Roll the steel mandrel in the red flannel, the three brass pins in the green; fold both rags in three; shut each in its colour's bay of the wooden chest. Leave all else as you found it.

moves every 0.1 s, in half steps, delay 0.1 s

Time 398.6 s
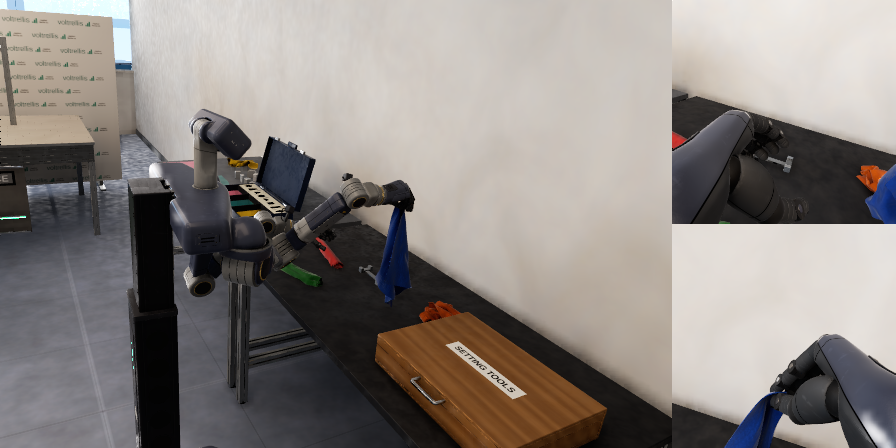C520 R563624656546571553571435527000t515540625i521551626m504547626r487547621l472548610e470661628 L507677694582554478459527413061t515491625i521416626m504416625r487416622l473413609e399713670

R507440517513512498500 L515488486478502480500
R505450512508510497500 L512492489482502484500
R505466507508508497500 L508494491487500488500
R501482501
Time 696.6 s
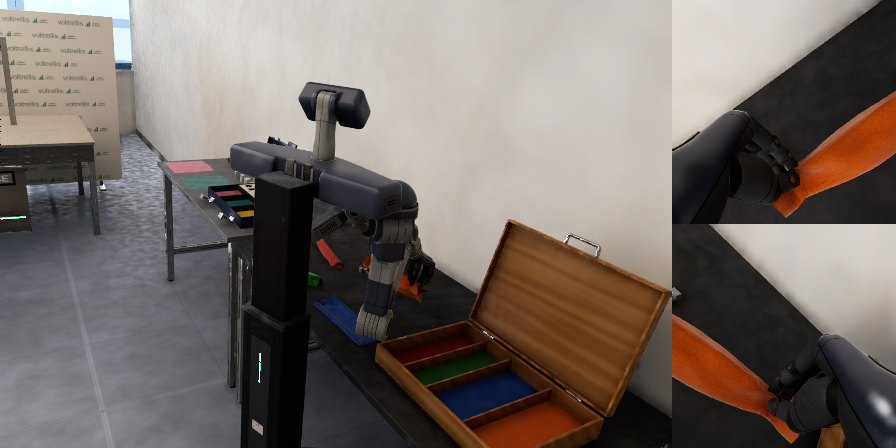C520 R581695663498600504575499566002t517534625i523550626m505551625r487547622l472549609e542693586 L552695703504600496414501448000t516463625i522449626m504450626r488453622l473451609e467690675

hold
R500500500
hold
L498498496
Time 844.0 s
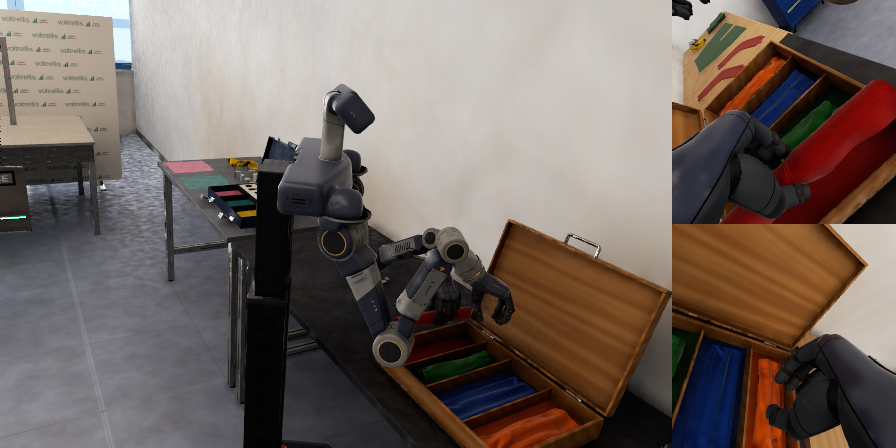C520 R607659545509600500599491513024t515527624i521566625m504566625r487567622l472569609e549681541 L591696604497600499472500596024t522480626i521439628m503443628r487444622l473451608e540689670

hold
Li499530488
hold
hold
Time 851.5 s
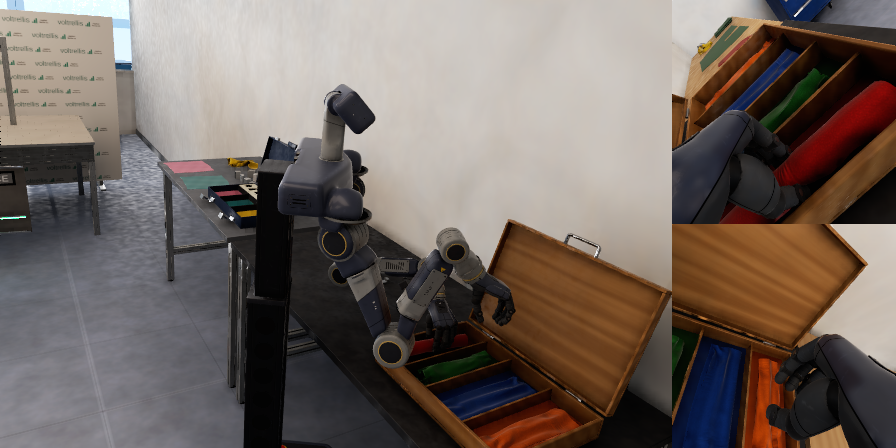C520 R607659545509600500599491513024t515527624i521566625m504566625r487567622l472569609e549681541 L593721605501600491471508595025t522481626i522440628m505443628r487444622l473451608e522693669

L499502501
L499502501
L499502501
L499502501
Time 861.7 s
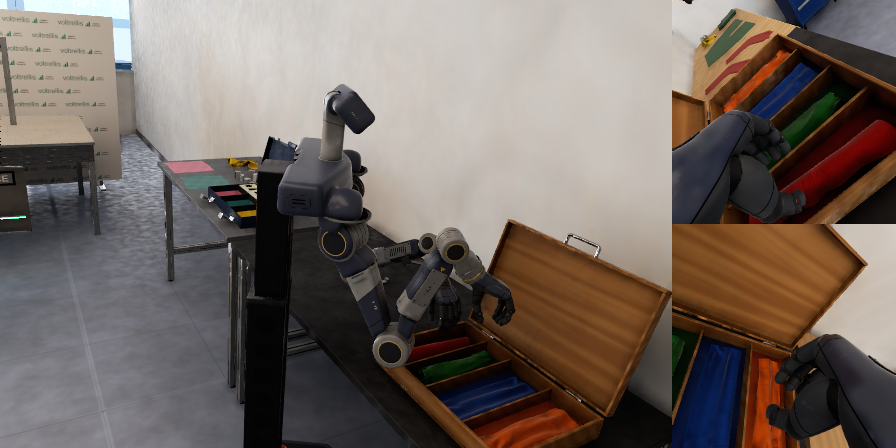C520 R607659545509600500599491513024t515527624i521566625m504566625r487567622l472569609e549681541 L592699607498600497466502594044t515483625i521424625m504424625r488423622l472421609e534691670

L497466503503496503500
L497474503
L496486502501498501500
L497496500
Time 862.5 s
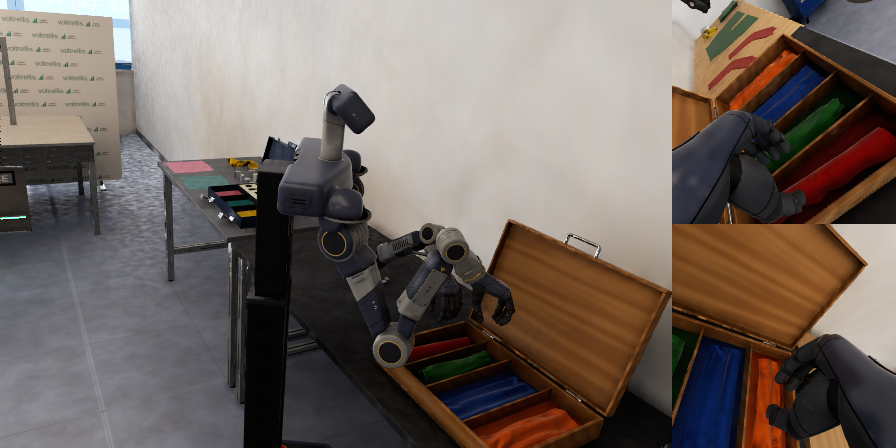C520 R608658546509600501599491514024t515527624i521567625m504566625r487567622l472569609e550680539 L591693608497600499462500593044t515483625i521424625m504424625r488423622l472421609e538690670

R517448520501492496500e533458451 L478494540500486500500
R524436527502490494500e544448456 L473492548501480499500
R529434531504488496500e544442459 L470492551501478499500
R530436532504488496500e539440460 L472492550500480500500
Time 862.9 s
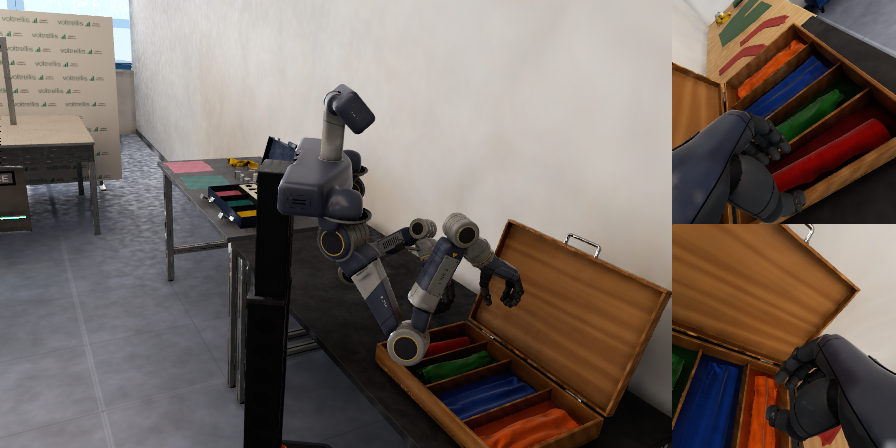C520 R613645551512599503597487521026t515527624i521567625m504567625r487568622l472569609e559669529 L586692618498600499450500587044t515483625i521424625m504424625r488423622l472421609e527692670

R533440532504488493500e532440461 L472492550500480500500
R536444532504488493500e526442464 L472492550503480500500
R537448533505488494500e522440469 L470492548503480500500
R538450536505488494500e520442472 L472492550500478500500
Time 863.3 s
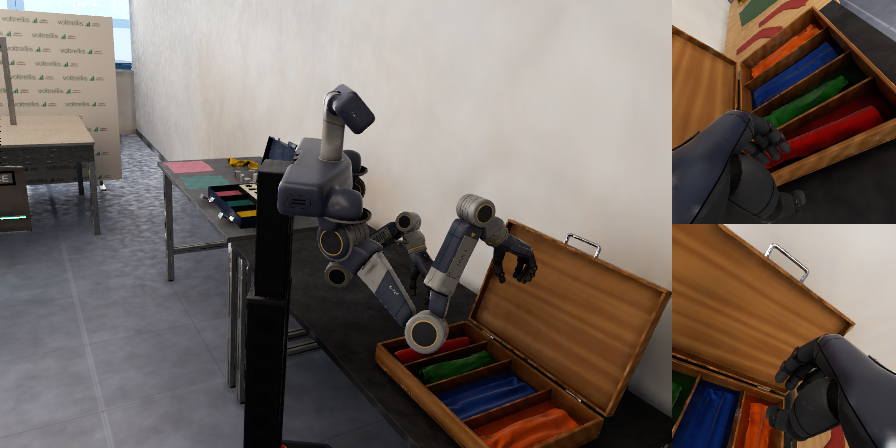C520 R622633558516599507594483530026t515526624i521567625m504567625r487568622l472570609e565655521 L580690629498600499437500578044t515483625i521424625m504424625r488423622l472421609e515693667

R539456535502490494500e520446480 L472492550500478500500
R540460536501492496500e527454500 L472492550503480500500
R543460539503492497500 L472494550503482500500
R548460540501494499500 L472494550500482500500
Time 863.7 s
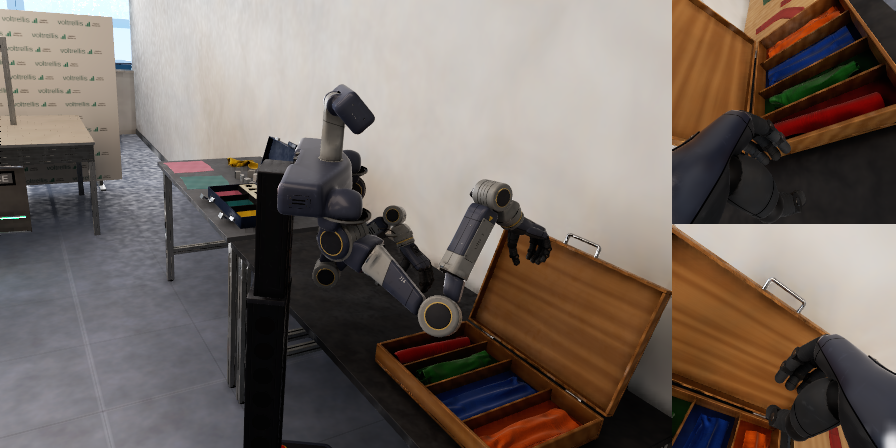C520 R631624566517598510591480536026t515526624i521567625m504567625r487568622l472570609e571643521 L574688639499600499425500567044t515483625i521424625m504424625r488423622l472421609e505692662

R552462541499494499500 L473494548500482500500
R549466541 L477494541503484500500
R528478525499498499500 L484496524503490500500
R506492508
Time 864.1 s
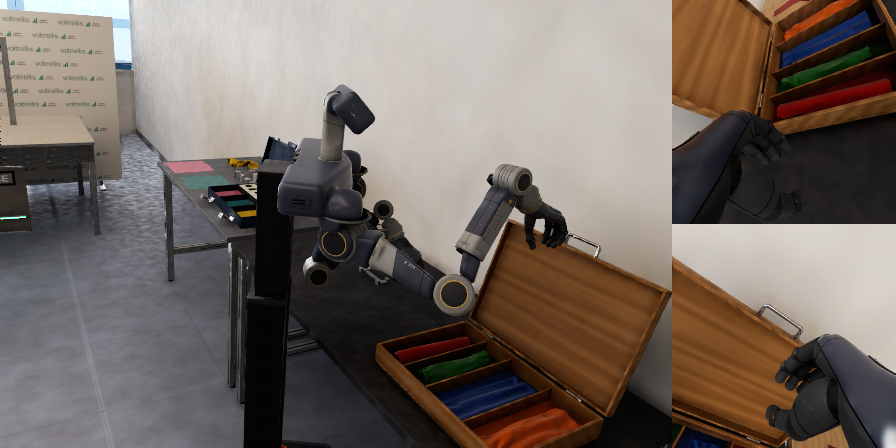C520 R641617574517598509590481539026t515526624i521567625m504567625r487568622l472570609e578634527 L570687648499600499418500558044t515483625i521424625m504424625r488423622l472421609e498691657

L497498500500500500500
hold
hold
R510492509
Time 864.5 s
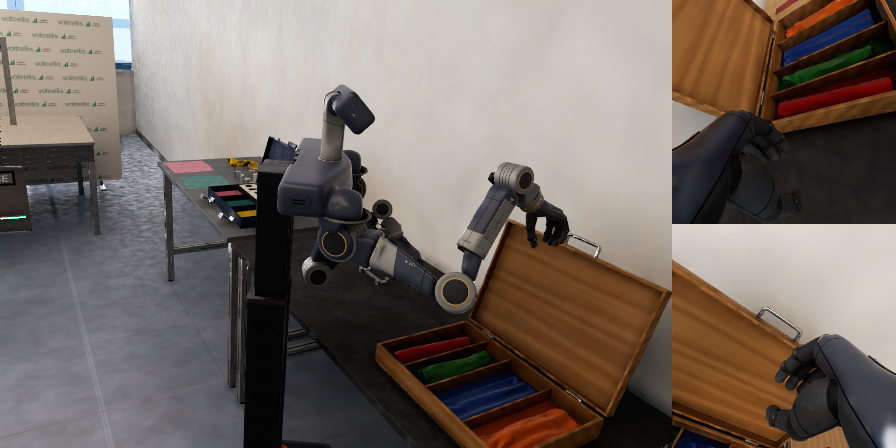C520 R641617574517598509590481539026t515526624i521567625m504567625r487568622l472570609e578634527 L569687648499600499418500558044t515483625i521424625m504424625r488423622l472421609e499691657

R524486518500498500500
R536482529499496499500
R546478536499494499500
R552480541
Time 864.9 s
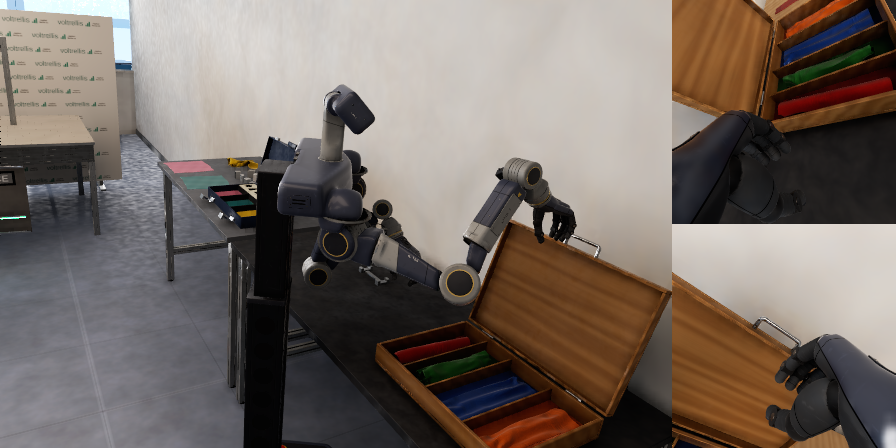C520 R648614578517598509589481541026t515526624i521567625m504567625r487568622l472570609e580631530 L569687648499600499418500558044t515483625i521424625m504424625r488423622l472421609e499691657

R553486539499496499500
R552492538499496499500
R552496538500496500500
R555500538500496500500
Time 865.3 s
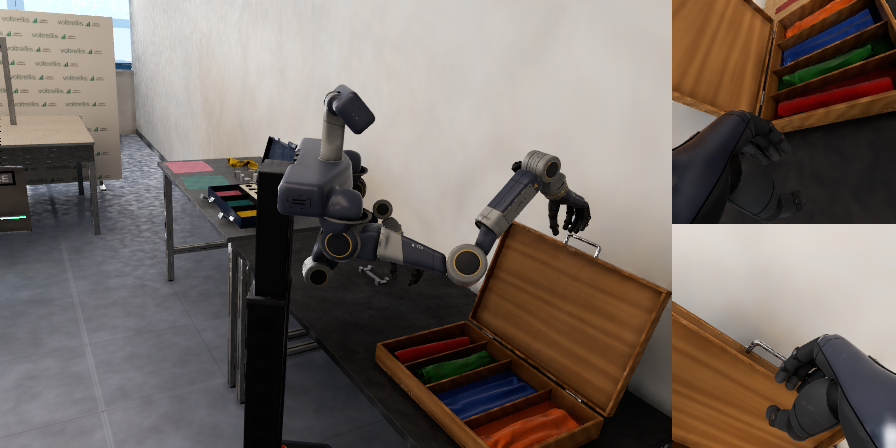C520 R662611588516598509587482545026t515526624i521567625m504567625r487568622l472570609e585620542 L569687648499600499418500558044t515483625i521424625m504424625r488423622l472421609e499691657

R555502538497498500500
R556506539497498500500
R555508538
R543510530500498500500
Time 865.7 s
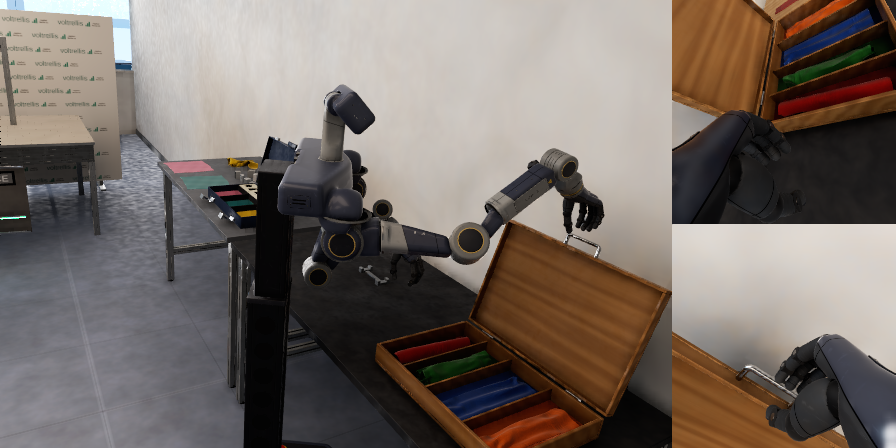C520 R675613596514599508587484547026t515526624i521567625m504567625r487568622l472570609e587611554 L570687648499600499418500558044t515483625i521424625m504424625r488423622l472421609e499691657

R528508520
R513502509
R501498501499500499500
hold
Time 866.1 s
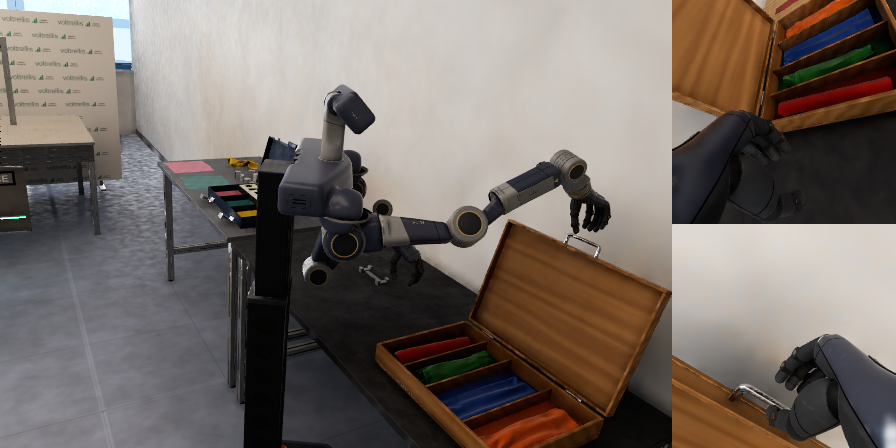C520 R679614599514599508586484548026t515526624i521567625m504567625r487568622l472570609e586606560 L569687648499600499418500558044t515483625i521424625m504424625r488423622l472421609e499691657

R497500500 L499500499
R497500500
hold
R496504499
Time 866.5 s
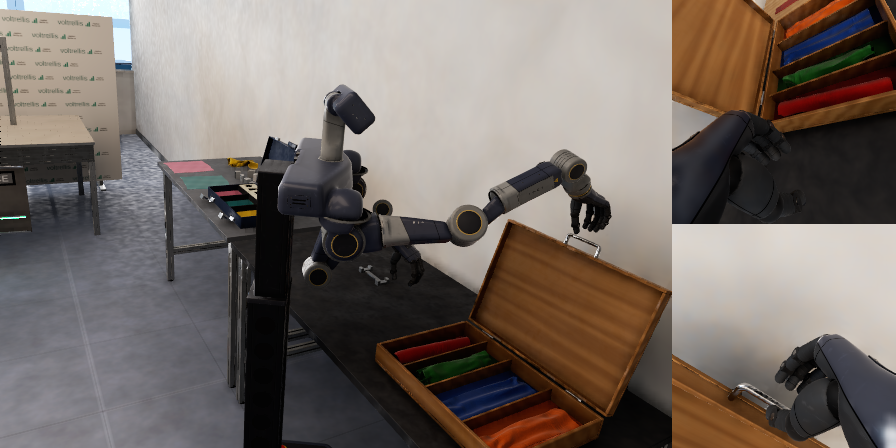C520 R679614599514599508586484548026t515526624i521567625m504567625r487568622l472570609e586605560 L570687648499600499418500558044t515483625i521424625m504424625r488423622l472421609e499691657

R497508500
R497510500
R497510500
R499510499
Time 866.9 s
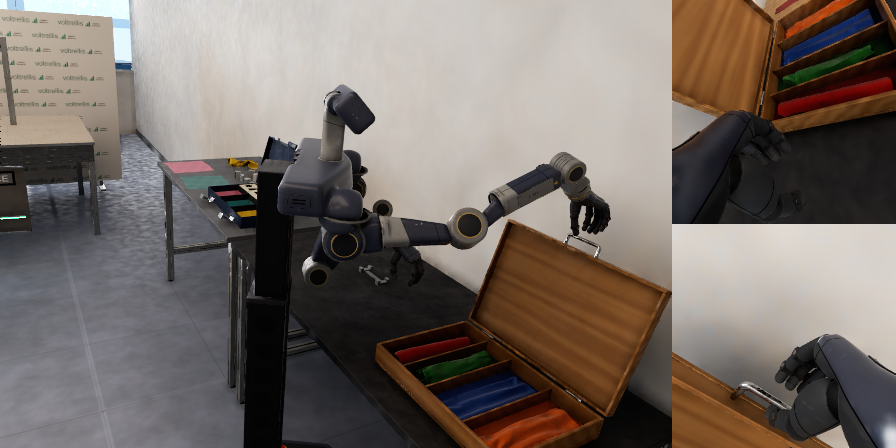C520 R679616599514599508586484548026t515526624i521567625m504567625r487568622l472570609e587607560 L570687648499600499418500558044t515483625i521424625m504424625r488423622l472421609e499691657

R497510500
R496510499
R496510499
R497510500
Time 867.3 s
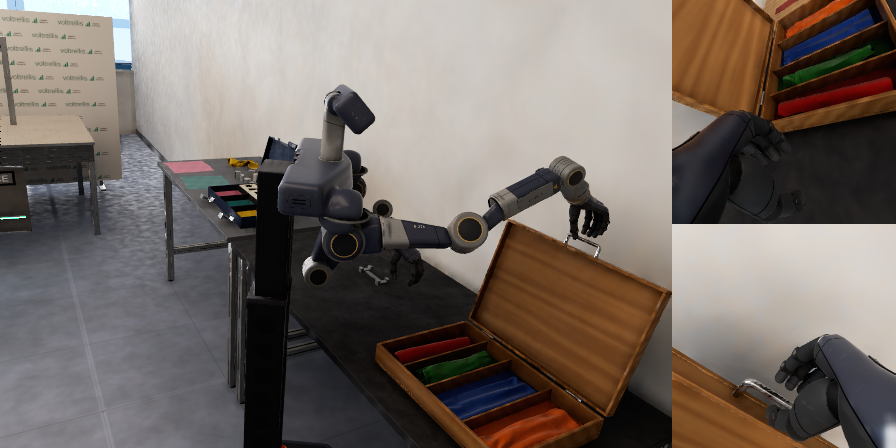C520 R679619599514599508586484548026t515526624i521567625m504567625r487568622l472570609e587610559 L570687648499600499418500558044t515483625i521424625m504424625r488423622l472421609e499691657

R499510501
R497510500
R497510500
R497510500
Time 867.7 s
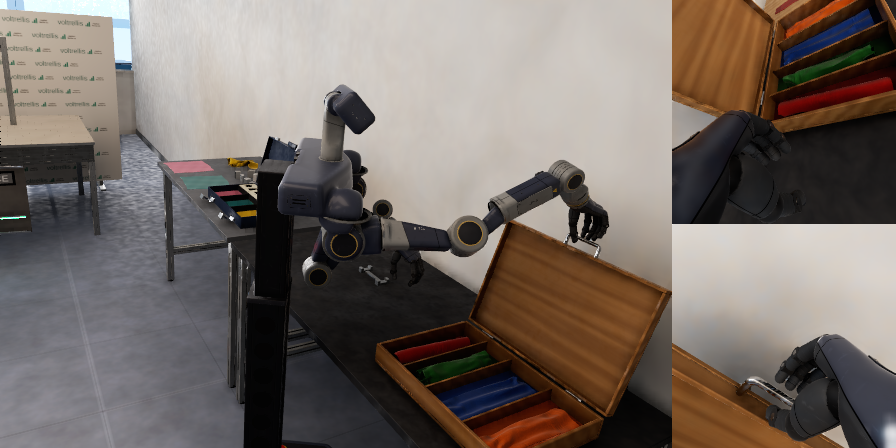C520 R680622599514599508586484548026t515526624i521567625m504567625r487568622l472570609e587612558 L570687648499600499418500558044t515483625i521424625m504424625r488423622l472421609e499691657

R497510500
R497510500
R497510500
R497510500
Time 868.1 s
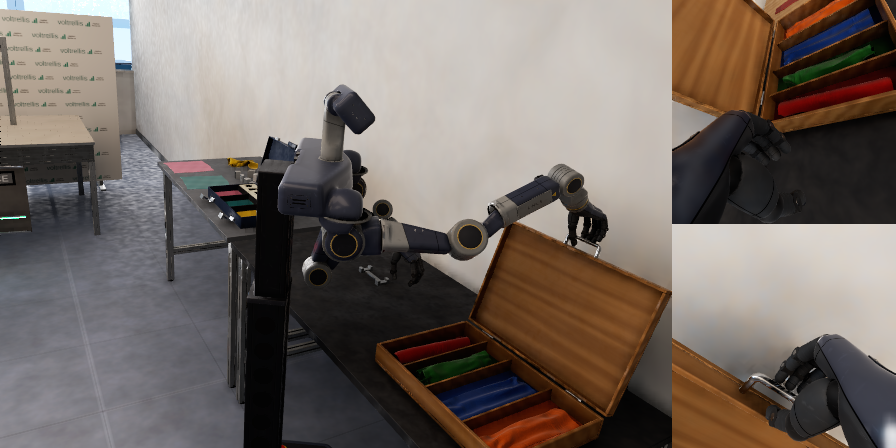C520 R680624600514599508586484548026t515526624i521567625m504567625r487568622l472570609e587614558 L570687648499600499418500558044t515483625i521424625m504424625r488423622l472421609e499691657

R499506499
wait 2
Rt499501500m500499500r500498500l500498500
Rt499505500i500496500m500496500r500495500l500495500
Rr500495500l500494500
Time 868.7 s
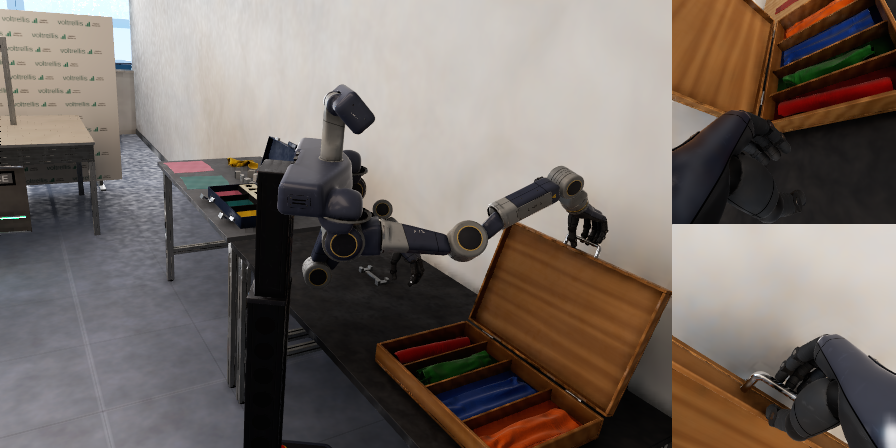C520 R680625599514599508586484548025t515527624i521567625m504567625r487567622l472569609e587615558 L570687648499600499418500558044t515483625i521424625m504424625r488423622l472421609e499691657

Rt500504500m500496500r500495500l500494500
Rt500504500i500496500m500496500r500495500l500494500
Rt500504500i500496500m500496500r500495500l500495500
Rt500504500i500496500m500496500r500495500
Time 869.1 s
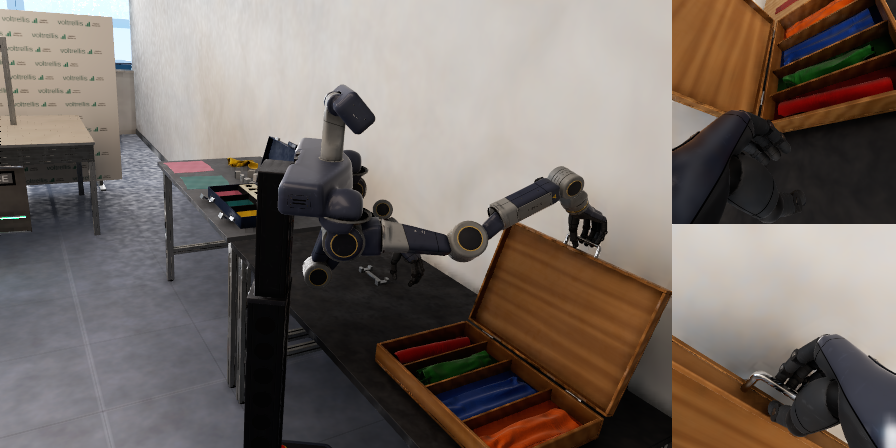C520 R680625599514599508586484548014t515533624i521562625m504561625r487560622l472561610e587615558 L570687648499600499418500558044t515483625i521424625m504424625r488423622l472421609e499691657

Rt500504500i500496500m500496500
Ri500496500m500496500
Rt500503499i500499500m500499500
Rt501509497i499496499m500498499l500499499
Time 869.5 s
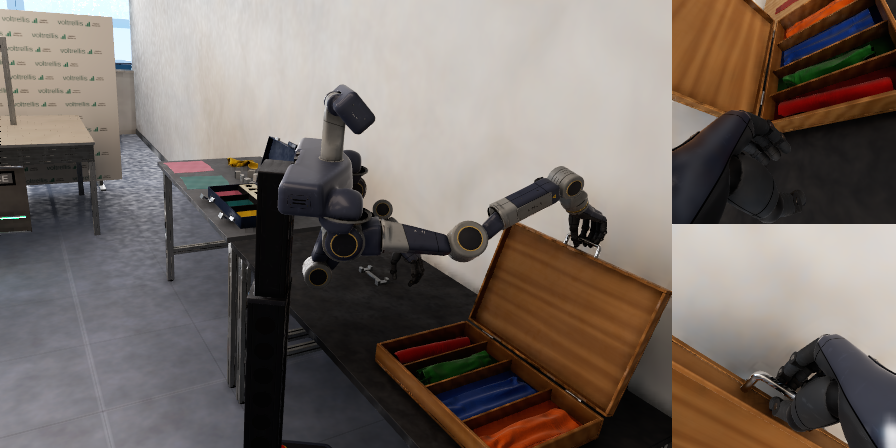C520 R680625599514599508586484548005t515537624i521557625m504556625r487556622l472559610e587615558 L570687648499600499418500558044t515483625i521424625m504424625r488423622l472421609e499691657

Rt502516494i499493497m500497498l500498499
Rm500496499
Rr500496500l501499500
Rt501509497m500499500
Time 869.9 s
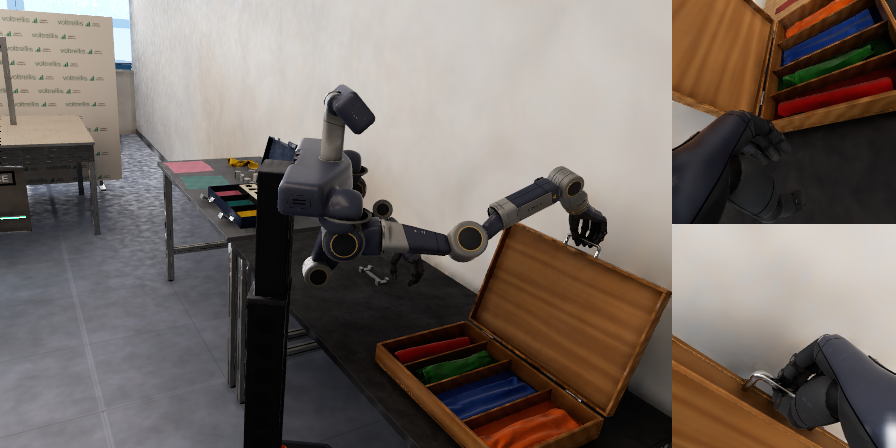C520 R680625599514599508586484548000t516544622i520554624m504553624r487556622l472559609e587615558 L570687648499600499418500558044t515483625i521424625m504424625r488423622l472421609e499691657

Rt501508497i500496499
Rt501507498i500497499r501497499l500499500
Rt501506498m500501500
Rt500505498i500498499
Rt500504499i500498500r500498499
hold
Rt500503499i500498500
R491496498501500499500t500503499m500500501e498506487
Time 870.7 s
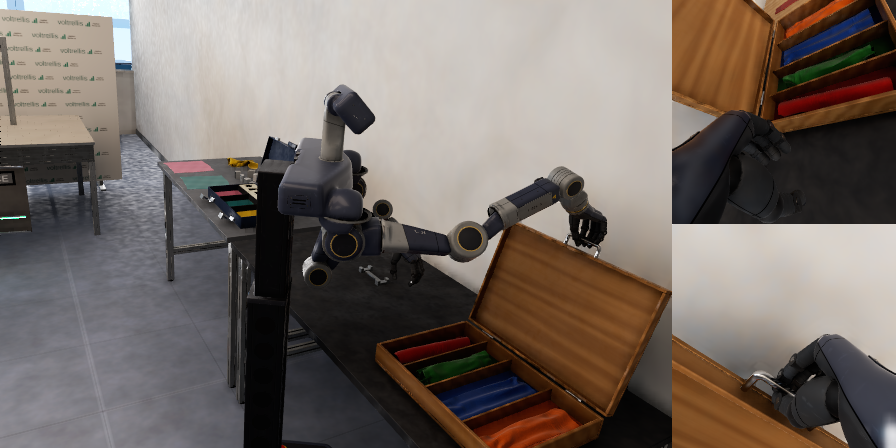C520 R680625599514599508586484548000t515543623i521555625m504554624r487554622l472559609e587615558 L570687648499600499418500558044t515483625i521424625m504424625r488423622l472421609e499691657

R483492493501500496500t500501500i500499500m500501501e499518475
R471488488504500493500t500499500i500500499e498532463
R462486482505502491500i500501500
R458486478505502491500t500499500
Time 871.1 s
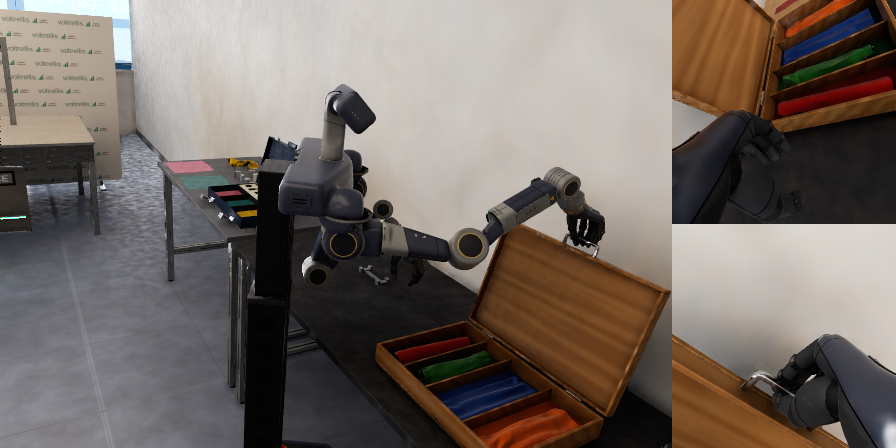C520 R677624598518598510586480548000t515542623i521555625m504555625r487554622l472559609e587622550 L570687648499600499418500558044t515483625i521424625m504424625r488423622l472421609e498691657

R455488479505500491500
R456488480505500491500t500502500i500499500
R459490480505500491500
R460492478505500491500
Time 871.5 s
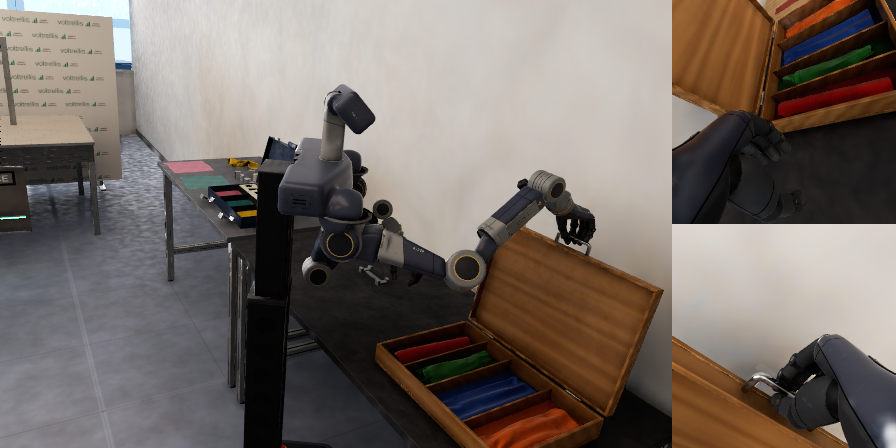C520 R669622594524596513584473546000t515541623i521556625m504555625r487554622l472559609e585629543 L570687648499600499418500558044t515483625i521424625m504424625r488423622l472421609e498690657

R459494480505500491500t500501500
R459494480505500491500
R458496478505500491500t500499500i500501500
R458498478505500491500
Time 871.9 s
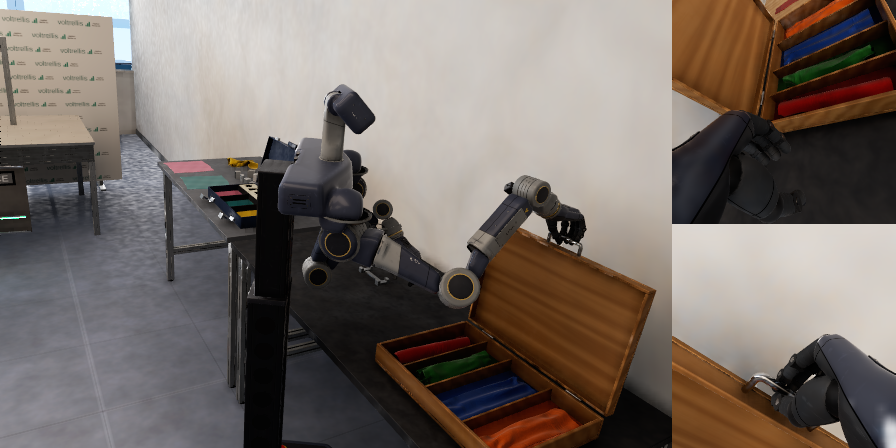C520 R660620589532593517582464545000t515541624i521555625m504555625r487554622l472559609e580640535 L570687648499600499418500558044t515483625i521424625m504424625r488423622l472421609e498691657

R460498478505500491500r500499499
R459500480505500491500e477528474
R459500480505500491500
R459500480505500491500t500499500m500501500r500503500
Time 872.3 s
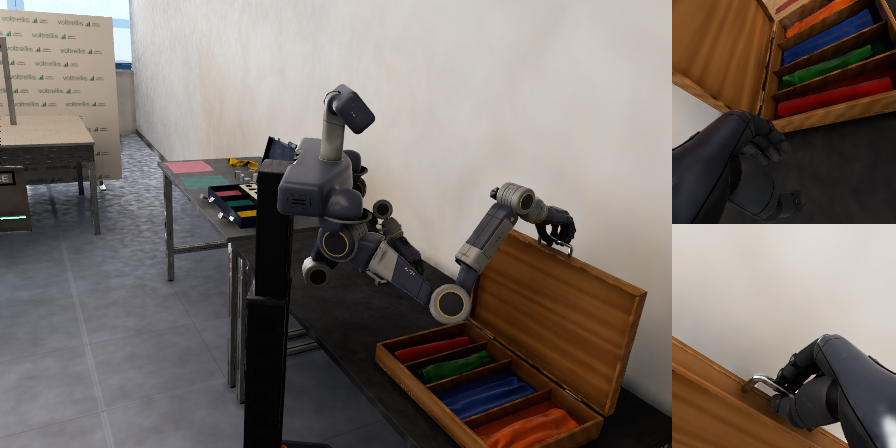C520 R652620584539590521579456543000t515540624i521556625m504555625r487554622l472559609e574647529 L570687648499600499418500558044t515483625i521424625m504424625r488423622l472421609e498690657

R459502480505500491500t501500500r500501500
R461504481504500493500t500501500m500500501
R461506481504498493500i500499500r500501500
R462506480505498491500t500502499m500499500
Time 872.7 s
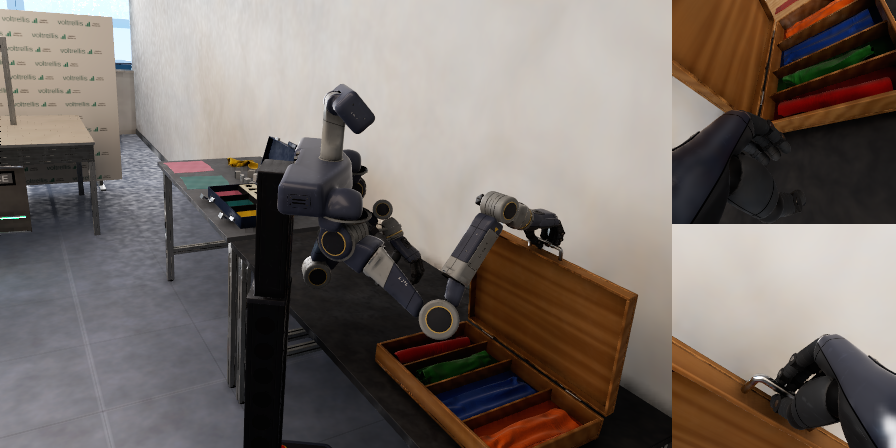C520 R643621580545586524576449541001t515540624i521556625m504555625r487555622l473559609e568655526 L570687648499600499418500558044t515483625i521424625m504424625r488423622l472421609e498690657

R461508481505500491500
R461508481504500493500r500499500
R461508481504500493500
R461510481502500494500t500501500r500499500
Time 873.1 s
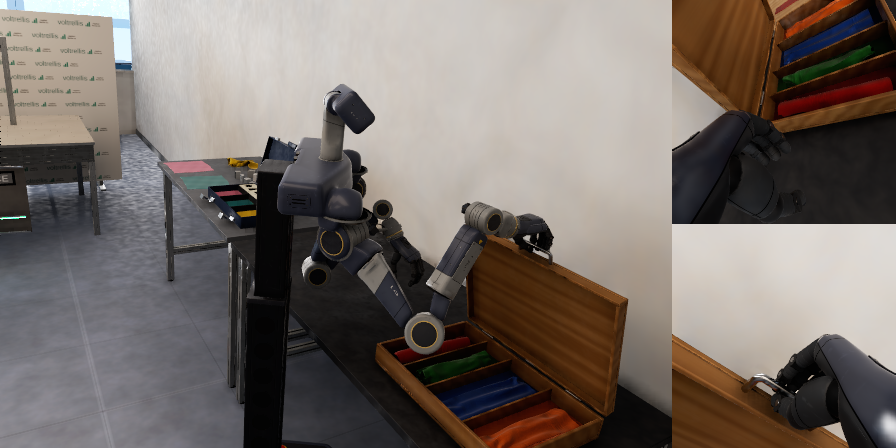C520 R635623575550582527572443539000t515540623i521555625m504554625r487556622l473559609e561663524 L570687648499600499418500558044t515483625i521424625m504424625r488423622l472421609e498690657

R462510482504500496500t500497501i500501500m500501500r500501500
R462512482504500496500
R472510486501500496500t500497501i500501501
hold
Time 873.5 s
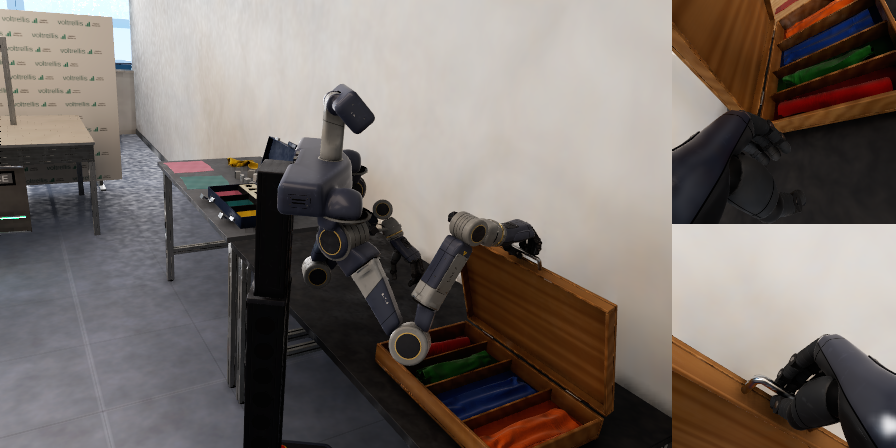C520 R628625571554579530569439537004t515536625i521556625m504555625r487556622l473559609e553670524 L570687648499600499418500558044t515483625i521424625m504424625r488423622l472421609e498690657

hold
Rt500502500
R494500500500500500500t500503499
R486504495501500499500
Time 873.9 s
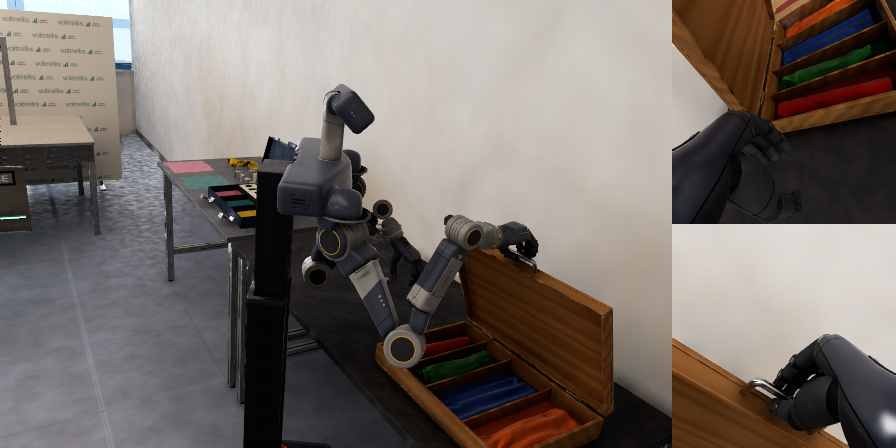C520 R627626570554579529569438538006t515535625i521556626m504555625r487556622l473559609e553670524 L570687648499600499418500558044t515483625i521424625m504424625r488423622l472421609e498690657

R477508490501500496500t500504499
R469510486502498494500
R465514482504498496500t500504499
R465516482504500496500
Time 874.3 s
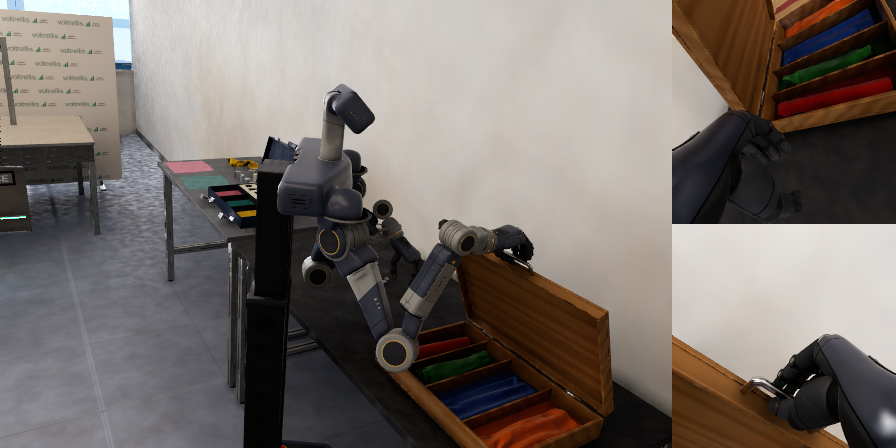C520 R622628568556576531567436537005t515536625i521556626m504555625r487556622l473559609e546676526 L570687648499600499418500558044t515483625i521424625m504424625r488423622l472421609e498690657

R465516482502500494500
R465518482502500494500
R465520482502500494500t500504499
R465520485502500494500
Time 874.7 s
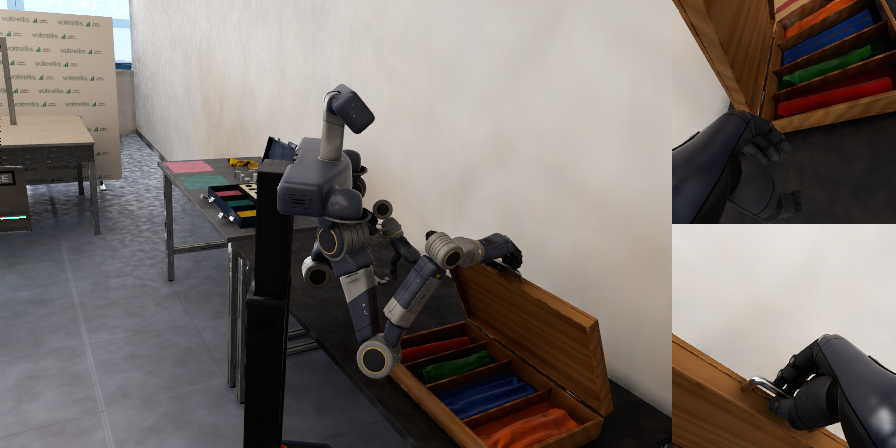C520 R615632564560573533564432535004t515537625i521556626m504555625r487556622l473559609e535683531 L570687648499600499418500558044t515483625i521424625m504424625r488423622l472421609e498690657

R466520484502500494500
R466522484502498494500
R468524485504498496500
R468524485504500496500t500504499
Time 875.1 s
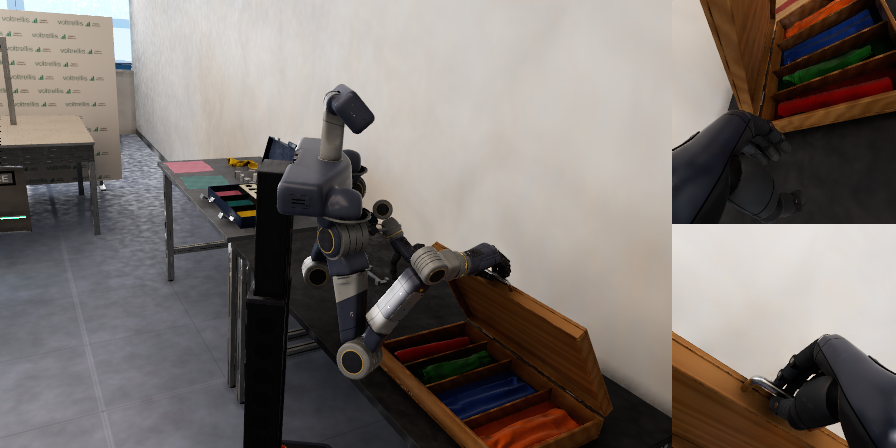C520 R608637560563569535560428534004t515537625i521556626m504555625r487556622l473559609e525689540 L570687648499600499418500558044t515483625i521424625m504424625r488423622l472421609e499690657

R468524485501500496500
R469526486501500496500t500505499
R469526486502500494500
R471526488
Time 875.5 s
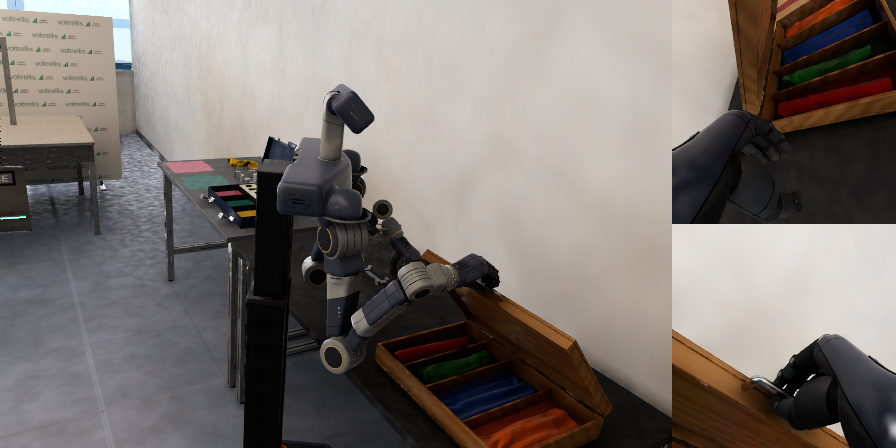C520 R602643556566566536557425532003t515538625i521556626m504555625r487556622l473559609e516692551 L570687648499600499418500558044t515483625i521424625m504424625r488423622l472421609e499690657

R471528488501498499500
R472528486t500504498
R474530487
R472530489
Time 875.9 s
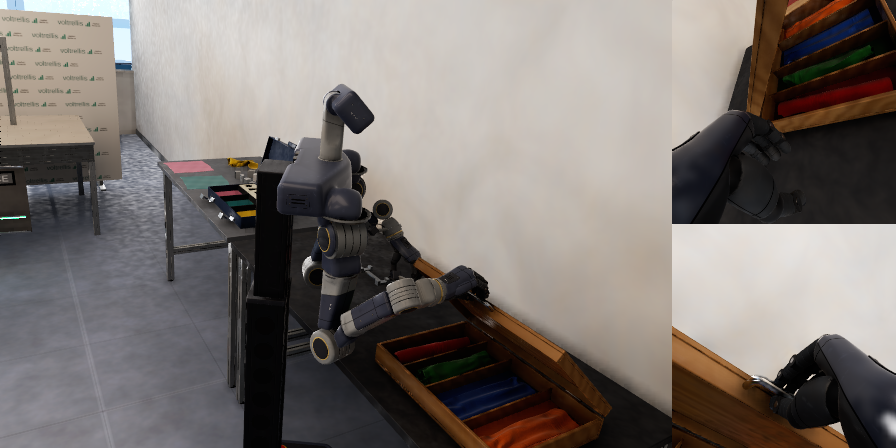C520 R596650553567564537556423531003t515538624i521556626m504555625r487556622l473559609e511693560 L570687648499600499418500558044t515483625i521424625m504424625r488423622l472421609e499690657

R474530487
R475530489500500503500
R475530489t500505499
R475530489
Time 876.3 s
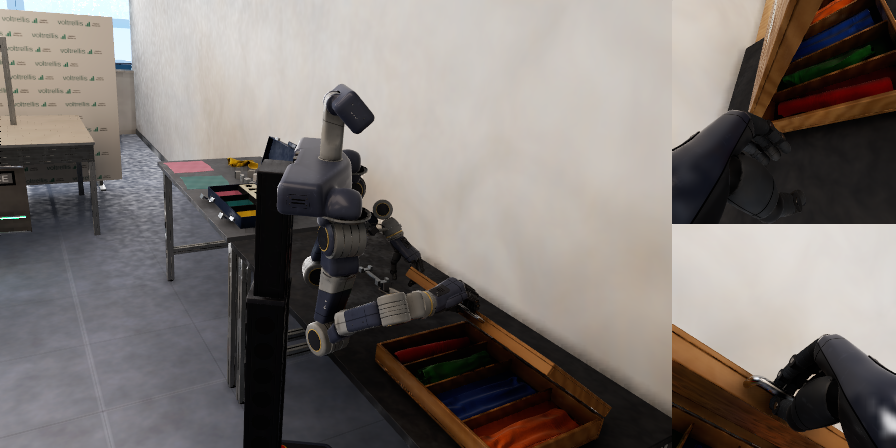C520 R591657550567564537557423531003t515537624i521556626m504555625r487556622l473559609e508692568 L570687648499600499418500558044t515483625i521424625m504424625r488423622l472421609e499690657

R475532489
R477532490
R477532490499500501500
R477532490t500506499
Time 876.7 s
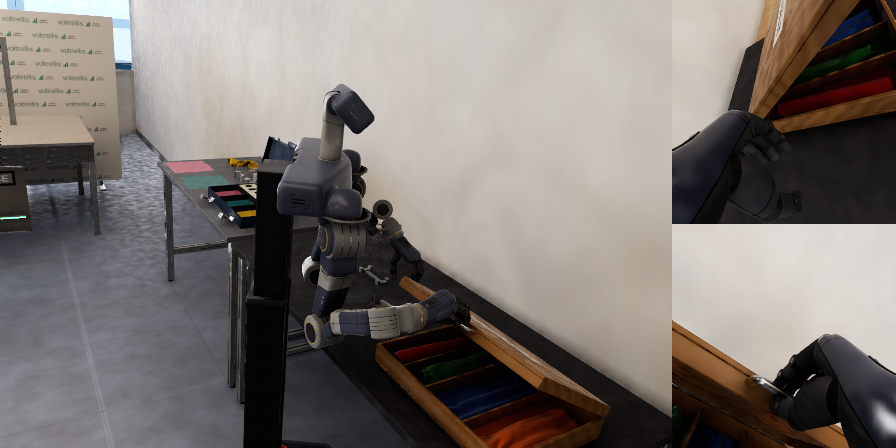C520 R586664547567564537557424531004t515537624i521556626m504555625r487556622l473559609e506691574 L570687648499600499418500558044t515483625i521424625m504424625r488423622l472421609e499690657

R480532490
R481534491
R481534491499498501500t500506498
R481536491
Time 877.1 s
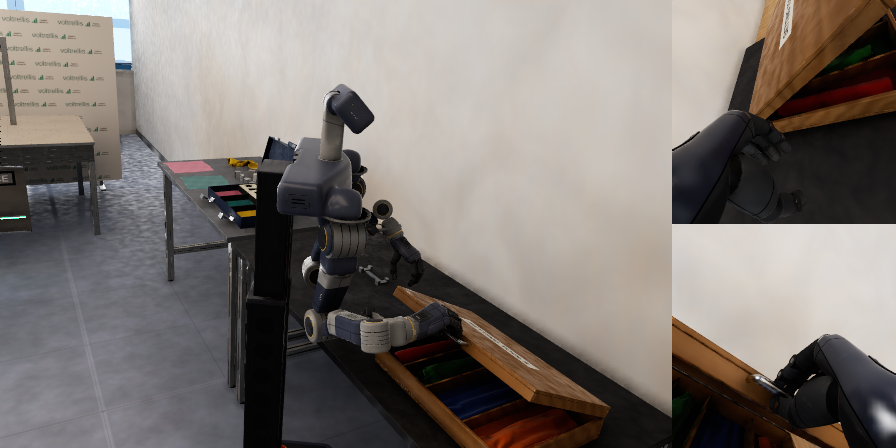C520 R582672545567565537557424531004t515537625i521556626m504555625r487556622l473559609e506690578 L570687648499600499418500558044t515483625i521424625m504424625r488423622l472421609e499690657

R483536493499500501500
R484534494
R484536494t500506498
R484536494499500501500
